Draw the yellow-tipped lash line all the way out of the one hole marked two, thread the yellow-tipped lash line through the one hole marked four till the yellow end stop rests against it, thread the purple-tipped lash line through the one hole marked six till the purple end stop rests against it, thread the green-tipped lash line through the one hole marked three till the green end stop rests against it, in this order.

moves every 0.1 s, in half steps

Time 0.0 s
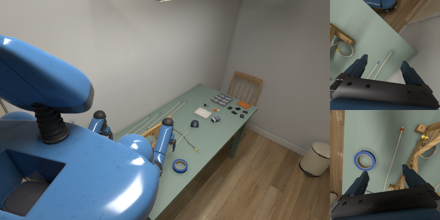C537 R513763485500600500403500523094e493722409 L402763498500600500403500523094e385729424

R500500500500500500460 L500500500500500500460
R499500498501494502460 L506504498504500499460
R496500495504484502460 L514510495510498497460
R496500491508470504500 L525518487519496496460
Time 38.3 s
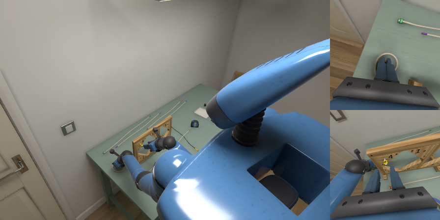C537 R480740469441564549567504574030e579737410 L422799475453582533558500582005e485719391

L503528500500500500521
L502516499
hold
hold
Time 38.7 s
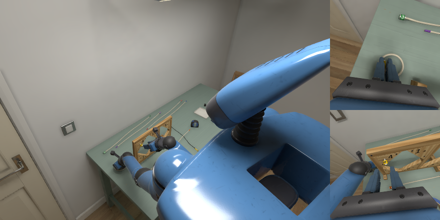C537 R480740469441564549567504574030e579737410 L422803475453582533558500582018e484716394

hold
hold
hold
hold
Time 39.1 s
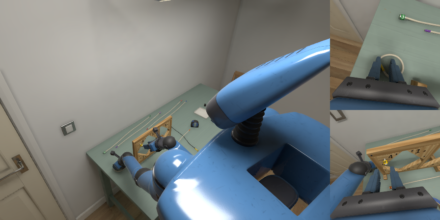C537 R480740469441564549567504574030e579737410 L422803475453582533558500582026e484717394

hold
hold
hold
hold
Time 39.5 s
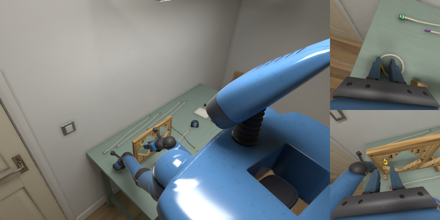C537 R480740469441564549567504574030e579737410 L422803475453582533558500582026e484717394

hold
hold
hold
hold
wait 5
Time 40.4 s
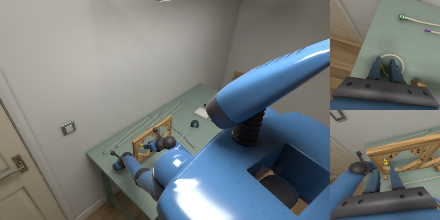C537 R480740469441564549567504574030e579737410 L422803475453582533558500582026e484717394

R512502506497504500500 L496488498
R528504517493508500500 L492474493
R547506527487512500500 L488454484
R565506537484518499500 L489438476502500499500
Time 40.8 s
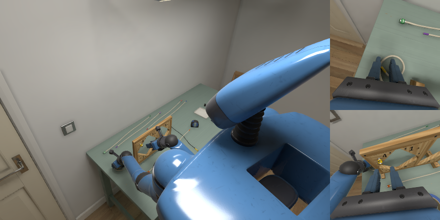C537 R486741473444567549571508570030e581738410 L420797473453582533558500582026e485721389

R579508546482524499500 L504434465506500498500
R588512552480526500500 L520440453511498494500
R597514557477530499500 L539448439516498491500
R603514561479532498500 L556450431519498488500
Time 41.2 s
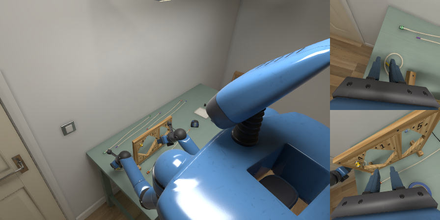C537 R505743484454575548583518553030e586738413 L424784463456581539557491582026e493733372

R603514561479534498500 L568454427518498487500
R603514561480534497500 L572458429518498487503
R603512561483536498500 L577462433514498489500
R603514561483536498500 L583466438513500490500
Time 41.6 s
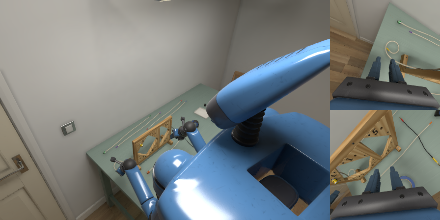C537 R524746496465582546593522530030e589738417 L438775449462579548555477581026e505740352

R604514562485536496500 L594468445508502491500
R602512564486538495500 L597470450505502494503
R604514562488538497500 L601474455504504495503
R604514562489538496500 L603476458502504496500
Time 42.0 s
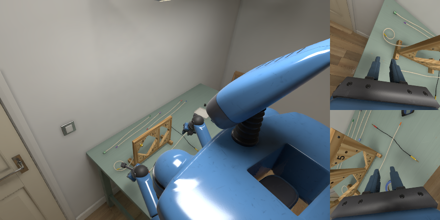C537 R550749512481588544597523497030e592737423 L461767436467578554555469578029e516741336

R603514561490538497500 L606476461500504497500
R601512562492538496500 L607478463499506498500
R603512561494538495500 L607478463499506498500
R603512561495538494500 L605478464500506497500
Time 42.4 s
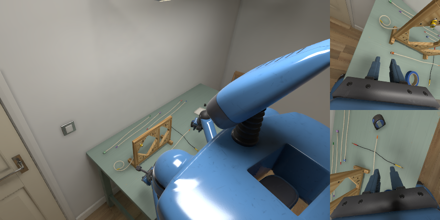C537 R573753526496591541593519468030e595734432 L485762427470578555557469576029e518740321

R603514561496540495500 L597480466
R604512562498540494500 L583482471500504497500
R602512564501538494500 L560486480499504498500
R601512562501538494500 L539494489
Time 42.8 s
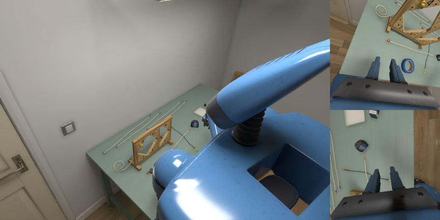C537 R593755538509592538582515444030e599729443 L501758421472578556559468574029e512738313

R601514562502540493500 L521498494
R601512562504538492500
R591510555505534494500
R575508547506528495500
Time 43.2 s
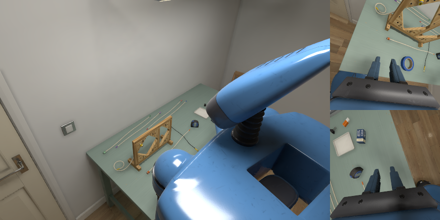C537 R615758551523591535563513423030e604722454 L505757420473579556559468574029e510738313

R553506535505520496500
R535502524504514495500 L500500500
R517500512
R504498505502502499500
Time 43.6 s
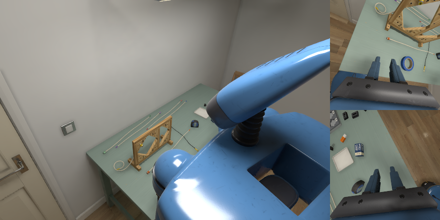C537 R626760558531589533551513415030e606718459 L505757420473579556559468574029e510738313

hold
hold
R499500498
B501496504
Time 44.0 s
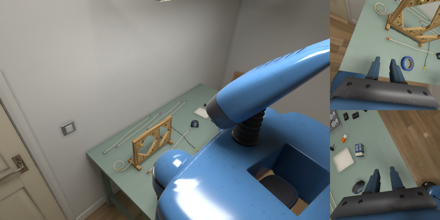C537 R626760558531589533551514415030e606718459 L505757420473579556559468574029e510738313

R500500500 B503489512
B505481521
B507473530
B510465540
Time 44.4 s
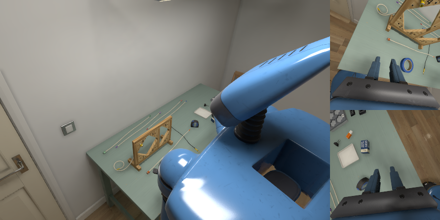C537 R620759564529589535555514418030e605718467 L505757421471579554556468577029e518738315

L504500505500500500500 B512458548
B514452555
B516447561
B518443566
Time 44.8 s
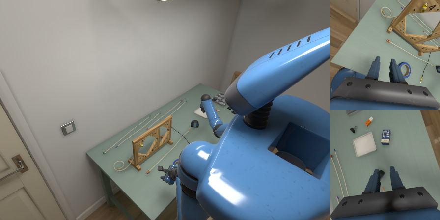C537 R600760585523589539567514427030e599718488 L509757426463578549543468584029e538738324

B519440569
B519439571
B519438572
B519439571
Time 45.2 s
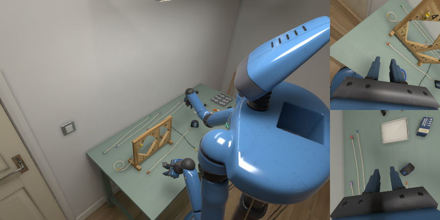C537 R562760611513589543583514446030e586718513 L511757435452579539522468592029e562738340

B519441569
B518443566
B516447561
B514453555
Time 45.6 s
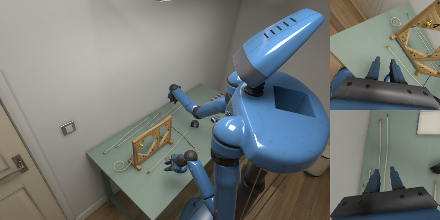C537 R525760625505589545592514463030e569718534 L511757442445579528503468595029e581738360

B512459548
B510465540
B507473531
B505481522
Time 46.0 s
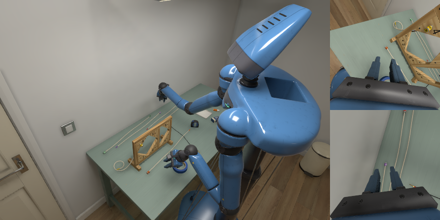C537 R502760630499589545596514475030e556718545 L511757447442579521491468594029e590738374

B502490512
hold
hold
hold
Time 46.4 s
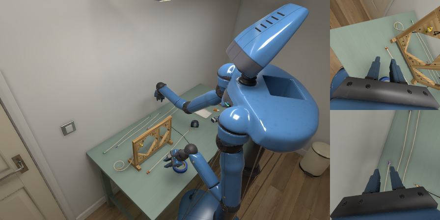C537 R498760630498589545596514477030e554718546 L511757447441579520489468594029e591738376

hold
hold
hold
hold
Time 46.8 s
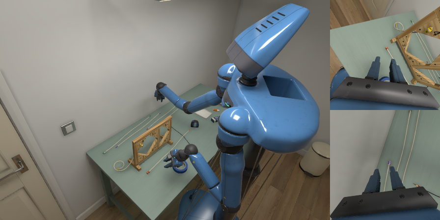C537 R498760630498589545596514477030e554718546 L511757447441579520489468594029e591738376

hold
hold
R502502499 L502502499
R500514500e500514500 L500514500e500514500
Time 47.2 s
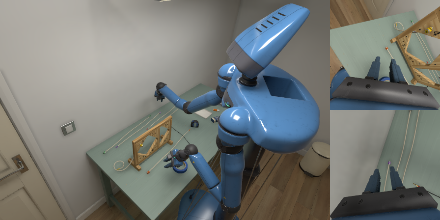C537 R498760630498589545596514477030e554718546 L511757447441579520489468594029e591738376

R500530500e500530500 L500530500e500532500
R498542501e500542500 L500542500e500542500
R498550501e500544500 L498550501e502542499
R500548500e500542500 L500550500e502540499
